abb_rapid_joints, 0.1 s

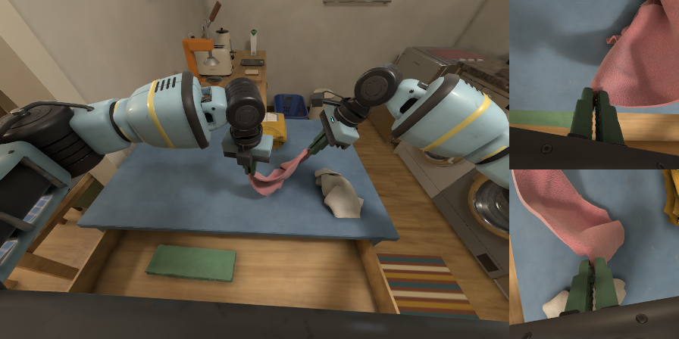R joints 106 38 -73 90 91 -81 -46, 577 -149 995, 13 35 -93, 98 9 17, 5. L joints 114 19 -86 96 83 -90 67, 507 33 969, 12 -3 -99, -17 -99 1, 6. Torso joints 426. Base. Head 3 48. Camera 183 4 1333, 67 3 -74, 5 -100 0
T_ROB_R: MoveAbsJ [106.2,38.2,-72.8,90.5,90.5,-81.3,-46.0], vmax, fine, tool0;
T_ROB_R: g_MoveTo 5.2;
T_ROB_L: MoveAbsJ [113.7,18.8,-86.1,95.5,83.5,-90.2,67.0], vmax, fine, tool0;
T_ROB_L: g_MoveTo 5.6;
Set_torso [425.7];
Set_base [0.0,0.0,0.0];
Set_head [3.0,48.0];

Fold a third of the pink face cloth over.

T_ROB_R: MoveAbsJ [107.4,38.0,-72.5,90.3,90.4,-80.9,-45.6], vmax, fine, tool0;
T_ROB_R: g_MoveTo 7.1;
T_ROB_L: MoveAbsJ [115.3,19.8,-85.2,94.4,83.7,-90.4,56.8], vmax, fine, tool0;
T_ROB_L: g_MoveTo 7.2;
